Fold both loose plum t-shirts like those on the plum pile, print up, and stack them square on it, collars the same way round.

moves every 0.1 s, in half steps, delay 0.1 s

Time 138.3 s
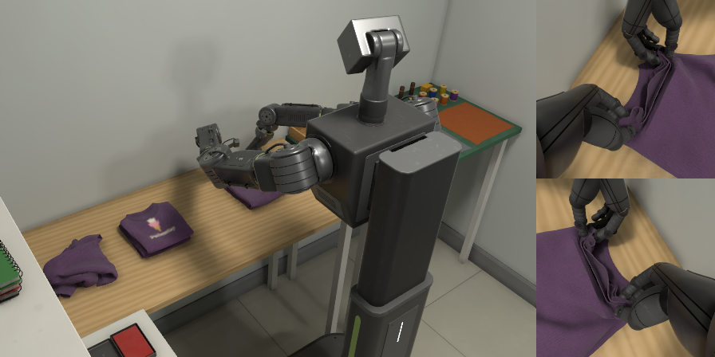C536 R504792657528588462415541532001t513535602i518549604m503549604r489545602l476547592e575725631 L479792639528588462504460409000t513462602i518451605m503450605r490454602l476453592e480725562

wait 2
L501498497498500501500
R502498499499500498500 L501498497497500499500
R502498499497500499500t501507497i500494498m500498499r500501500l500501500 L500498500t501495498i500506498m500503499r500499500l500499500
R501498502496500497500t500498500i499500500m500502500r500505500l500505500 L500498500497500499500t500505501i500501500m500499500r500495500l500495500
R501498502t499491502i500503501m500504501r500507500l500506500 L498498501496500500500t499511503i500497501m500497501r500493500l500493500
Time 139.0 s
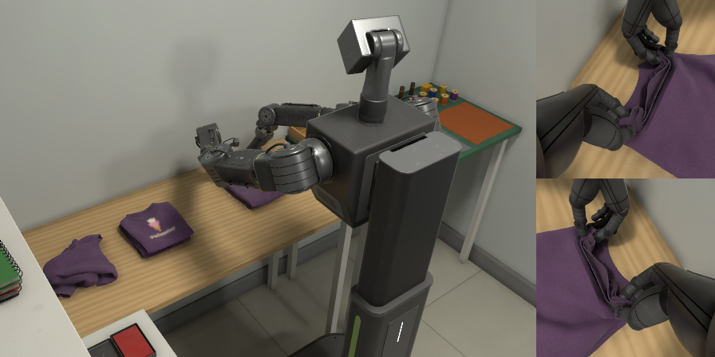C536 R504792657528588461415541532001t513535603i518549604m503549604r489546602l476547592e575724631 L479792639528588461504459409000t513463602i518451605m503450605r490454602l476452592e481724563

R497496504t499490502i500504501r500507500l500506500 L496498502t499512503i500496501
R495496507502500504500t499490502i500505501m500504501r500505500l500505500 L493496508503500501500t499511502i500495501m500496501r500495500l501495500
R489494514508498507500t500495500i500503500 L488494512510502506500t500505500i500498500m500499500
R485492520515496513500t500498500i500502500m500502500r500502500l501503500 L483492520518504509500t500503500i500498500m500498500r500497500l500498500
